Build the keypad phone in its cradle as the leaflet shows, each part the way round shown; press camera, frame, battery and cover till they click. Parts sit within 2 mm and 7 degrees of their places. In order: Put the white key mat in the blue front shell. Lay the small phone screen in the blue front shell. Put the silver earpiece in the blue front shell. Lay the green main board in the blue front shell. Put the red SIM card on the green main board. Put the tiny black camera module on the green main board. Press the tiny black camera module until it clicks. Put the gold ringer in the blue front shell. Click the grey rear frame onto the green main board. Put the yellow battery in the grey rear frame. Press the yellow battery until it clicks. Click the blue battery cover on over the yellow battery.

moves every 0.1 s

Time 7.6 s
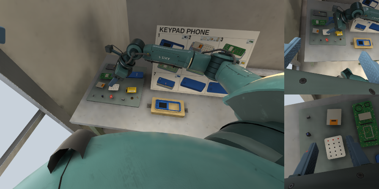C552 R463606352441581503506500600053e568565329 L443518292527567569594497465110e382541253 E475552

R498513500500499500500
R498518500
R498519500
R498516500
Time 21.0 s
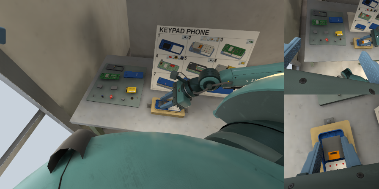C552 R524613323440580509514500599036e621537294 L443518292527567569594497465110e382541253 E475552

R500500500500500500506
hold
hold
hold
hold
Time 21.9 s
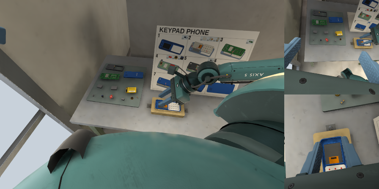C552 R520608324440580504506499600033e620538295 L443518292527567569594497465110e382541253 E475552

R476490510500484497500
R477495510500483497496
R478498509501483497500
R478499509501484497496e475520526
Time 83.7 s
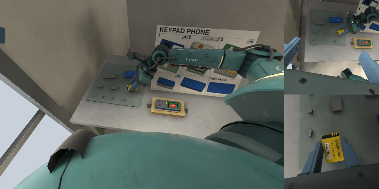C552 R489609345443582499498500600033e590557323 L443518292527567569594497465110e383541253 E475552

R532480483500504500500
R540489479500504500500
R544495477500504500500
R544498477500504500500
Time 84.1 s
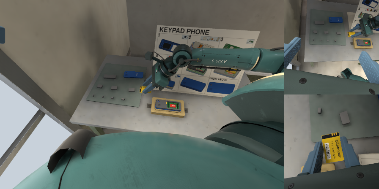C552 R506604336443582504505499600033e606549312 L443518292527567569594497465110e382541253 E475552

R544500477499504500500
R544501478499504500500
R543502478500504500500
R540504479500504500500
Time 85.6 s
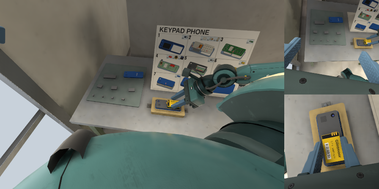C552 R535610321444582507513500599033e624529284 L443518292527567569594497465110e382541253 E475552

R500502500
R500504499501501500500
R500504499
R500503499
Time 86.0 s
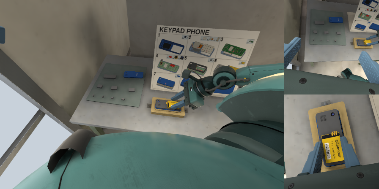C552 R535611321444582509514499599033e624529285 L443518292527567569594497465110e382541253 E475552

hold
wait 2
R500499501
hold
hold
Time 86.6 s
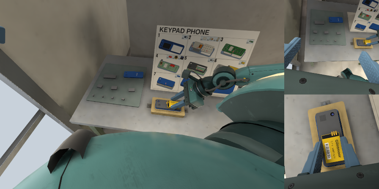C552 R535611321444582509514499599033e624530285 L443518292527567569594497465110e382541253 E475552

R500501500
hold
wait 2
R500501500
R500502500
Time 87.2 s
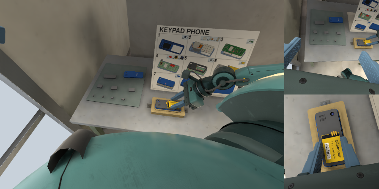C552 R535612321444582509514499599033e624530285 L443518292527567569594497465110e382541253 E475552

R500502500
hold
hold
R500500500499500500506
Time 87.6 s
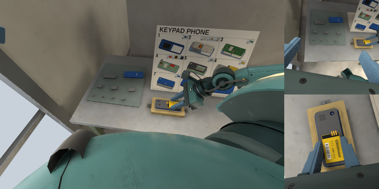C552 R535612321444582508514500599033e624530285 L443518292527567569594497465110e382541253 E475552

hold
hold
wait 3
R499499500
R499498500
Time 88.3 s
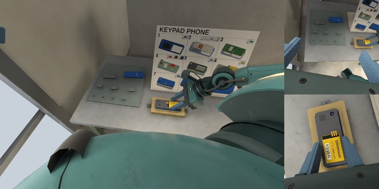C552 R535612321444582508514500599039e624530286 L443518292527567569594497465110e382541253 E475552

R499498500
hold
hold
R500500499500500500472
hold
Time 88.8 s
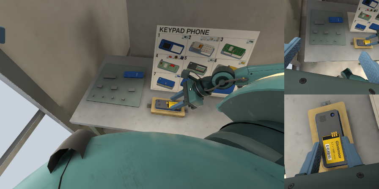C552 R535611321444582508514500599035e624530285 L443518292527567569594497465110e382541253 E475552

hold
hold
hold
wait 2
R500501500
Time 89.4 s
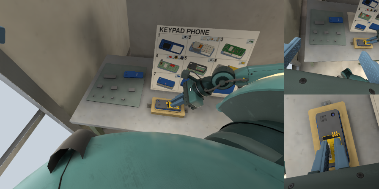C552 R535612321444582508514500599011e624530285 L443518292527567569594497465110e382541253 E475552

R500503500
R500504500
R500503501
hold
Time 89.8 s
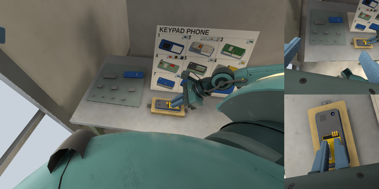C552 R535612321444582508514500599011e624530286 L443518292527567569594497465110e382541253 E475552

hold
hold
R499495501
R495487503500500500506
R482484509500499498500
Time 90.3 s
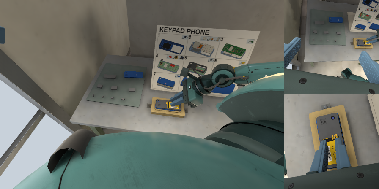C552 R532609323444583507513500599017e623530287 L441518293527567569594497466110e381541252 E475552

R469486515500499495509
R461490520499499493500
R457495523499499492511e468535551
R456498524499499490500
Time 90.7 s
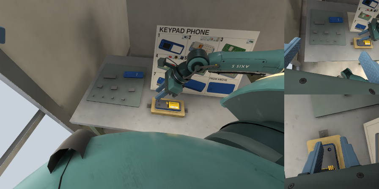C552 R516606331453588506512500599035e615543302 L443518292527567569594498465110e382541253 E475552

R458499526499498489512
R460500530499498489500
R464500534499498489512
R469500537499498489500
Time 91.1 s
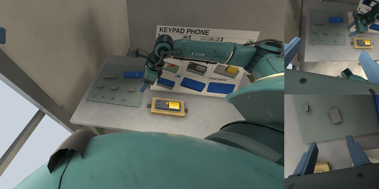C552 R500605345469595503509500600056e593553322 L443518292527567569594498466110e382541253 E475552

R472500540499498489507
R477501543499498489500
R480502546500498490500
R483504547500499491500
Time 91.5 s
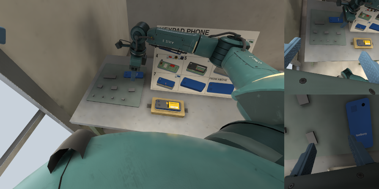C552 R490606364485599501506500600061e570553332 L443518292527567569594498466110e382541253 E475552

R485508544500499493500
R488514536500499495500
R492519525
R497518514
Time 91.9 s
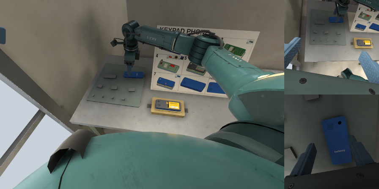C552 R485612377491600499506501600061e552553334 L443518292527567569594498466110e382541253 E475552

R500514506
R500509503501500500500
R500505501
hold
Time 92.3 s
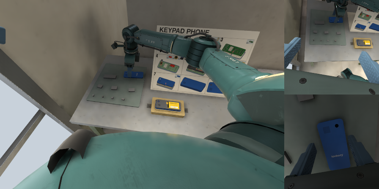C552 R485615378491600500506500600061e551554334 L443518292527567569594497465110e382541253 E475552

hold
hold
R501505501
R502509503500501500500
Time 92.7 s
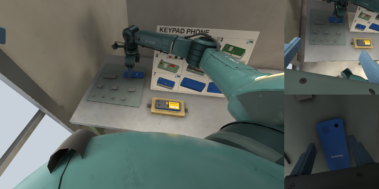C552 R485616379491600500506500600061e551555334 L443518292527567569594497465110e382541253 E475552

R502510502
R501509501
R501507500
R500504500
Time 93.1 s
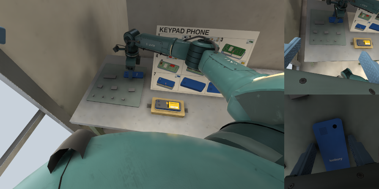C552 R486620379491600500506500600061e550556334 L443518292527567569594497465110e382541253 E475552

hold
hold
R500500500500500500485
hold
hold
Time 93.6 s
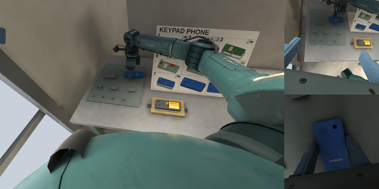C552 R486620379491600500506500600050e550557334 L443518292527567569594497465110e382541253 E475552

hold
hold
R500500500500500500494
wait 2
R500492500
R500483499
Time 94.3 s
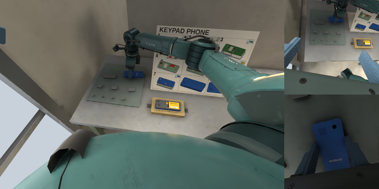C552 R486618379491600500506500600050e550556334 L443518292527567569594497465110e382541253 E475552

R501474490
R501471478
R503476465500501500500
R503485455e526494499
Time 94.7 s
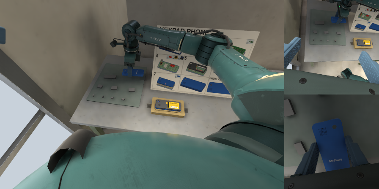C552 R486607368491600502507499600050e558552334 L443518292527567569594497465110e382541253 E475552

R505494450499502500500
R506498448
R512501450499502499500
R519501451499502499500
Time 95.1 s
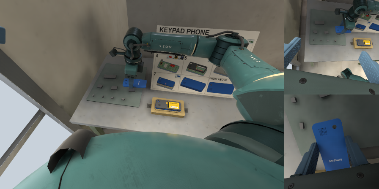C552 R490606346491600502510499599050e568552333 L443518292527567569594497465110e382541253 E475552

R528501456499502500500
R535501462499502500500
R541500470
R546501475499501499500
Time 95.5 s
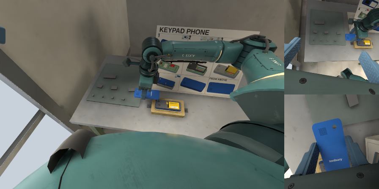C552 R506606331491600502512499599050e584552327 L443518292527567569594497465110e382541253 E475552

R546502479499502499500
R545504482
R538507486
R531509488
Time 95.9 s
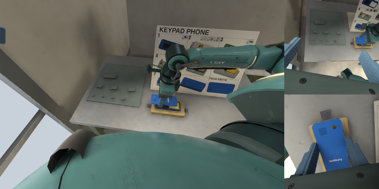C552 R524608324491600501514500599050e602548316 L443518292527567569594497465110e382541253 E475552

R519510493
R508510497
R502507499
R501503500
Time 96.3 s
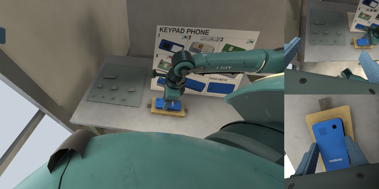C552 R527611322491600501514500599050e607548312 L443518292527567569594497465110e382541253 E475552

R501501500
hold
hold
R501502501
R501503502
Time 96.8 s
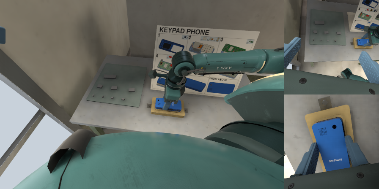C552 R528612322491600501514500599050e607548312 L443518292527567569594497465110e382541253 E475552

R501504502
hold
R500502500
hold
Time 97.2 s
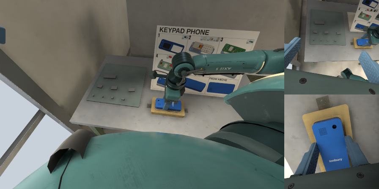C552 R528613323491600501514500599050e607548312 L443518292527567569594497465110e382541253 E475552

hold
hold
R500502500
R500504500500501500500
R500505500
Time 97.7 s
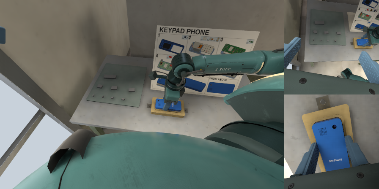C552 R528614323492600501514500599050e607548312 L443518292527567569594497465110e382541253 E475552

R500504500
R500503500
hold
hold
R500500500500500500500
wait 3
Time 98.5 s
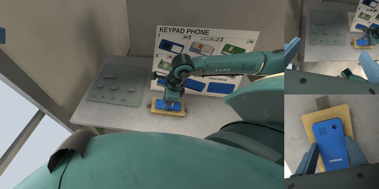C552 R528614323491600501515500599050e607548312 L443518292527567569594497465110e382541253 E475552

R500500500500500500515
R500500500500500500506
hold
hold
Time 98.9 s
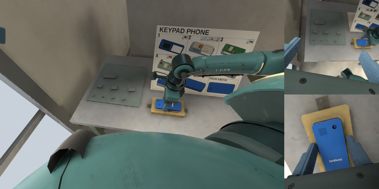C552 R528614323491600501515500599056e607548312 L443518292527567569594497465110e382541253 E475552

hold
hold
R500494500
R502486500500500500509
R507476499
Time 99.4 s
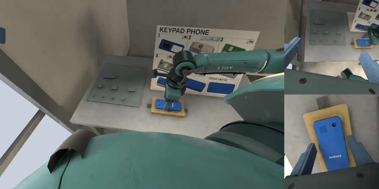C552 R529610323491600501515500599064e607547311 L443518292527567569594497465110e382541253 E475552

R513468497500500500514
R521466496
R528467496500500500507
R527473496
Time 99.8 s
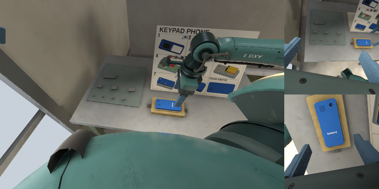C552 R539596321491600501515500599080e615540303 L443518292527567569594497465110e382541253 E475552

R523479497
R517486498
R512491498
hold
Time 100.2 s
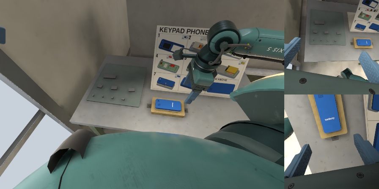C552 R545590320491600501515500599080e621535293 L443518292527567569594497465110e382541253 E475552

R501499500
hold
hold
hold
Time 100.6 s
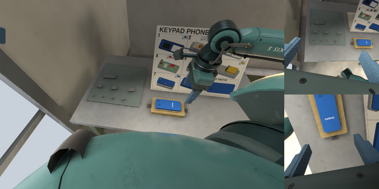C552 R545590320491600501515500599080e621535293 L443518292527567569594497465110e382541253 E475552

hold
hold
hold
hold
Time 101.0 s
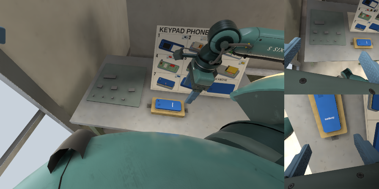C552 R545590320491600501515500599080e621535293 L443518292527567569594497465110e382541253 E475552

done
